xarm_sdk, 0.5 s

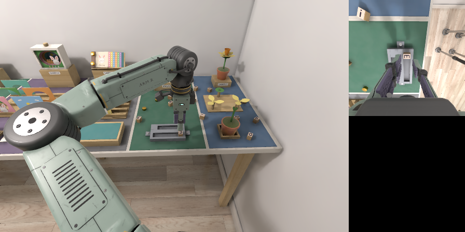R 693 47 82, 0 0 -100, -99 -16 0, 28. Base. Camera 240 11 514, 75 10 -66, 13 -99 0
arm.set_servo_cartesian([692.6, 47.2, 82.0, 179.9, -0.1, -80.7])
arm.set_gripper_position(196)
base.move(0.0, 0.0, 0.0)

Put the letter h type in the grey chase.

arm.set_servo_cartesian([692.6, 47.2, 88.0, 179.8, 0.0, -80.8])
base.move(0.5, 0.0, 0.0)
